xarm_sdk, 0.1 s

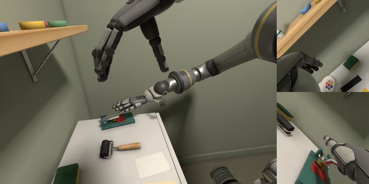R 616 -357 32, 48 8 -88, 86 16 48, 24, tips 47 87 63, 22 118 85, 4 129 85, -15 122 82, -33 102 73. L 596 -6 373, 0 0 -100, -100 0 0, 81, tips 13 10 103, 18 -89 104, 3 -90 105, -11 -90 102, -24 -88 86. Camera 609 222 445, -7 -89 -45, -99 10 -6
right.set_servo_cartesian([615.7, -356.5, 31.6, 151.2, 0.4, 100.0])
right.set_gripper_position(252)
right.move_thumb(47.0, 87.0, 63.0)
right.move_index(22.1, 117.9, 84.7)
right.move_middle(4.1, 129.0, 85.4)
right.move_ring(-15.0, 121.8, 81.9)
right.move_little(-33.0, 102.0, 73.3)
left.set_servo_cartesian([596.2, -6.1, 372.6, -180.0, 0.0, -89.9])
left.set_gripper_position(850)
left.move_thumb(12.6, 10.3, 103.3)
left.move_index(17.7, -89.0, 104.3)
left.move_middle(3.4, -89.5, 105.3)
left.move_ring(-10.5, -90.1, 102.1)
left.move_little(-23.6, -87.9, 85.7)

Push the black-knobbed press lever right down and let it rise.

right.set_servo_cartesian([625.4, -354.6, 44.2, 152.0, 0.1, 100.1])
right.set_gripper_position(253)
right.move_thumb(47.8, 86.5, 62.7)
right.move_index(22.4, 120.6, 81.1)
right.move_middle(4.1, 129.1, 85.3)
right.move_ring(-15.1, 121.3, 82.0)
right.move_little(-33.3, 103.8, 71.0)
left.set_servo_cartesian([597.6, -6.5, 371.9, -180.0, 0.0, -89.9])
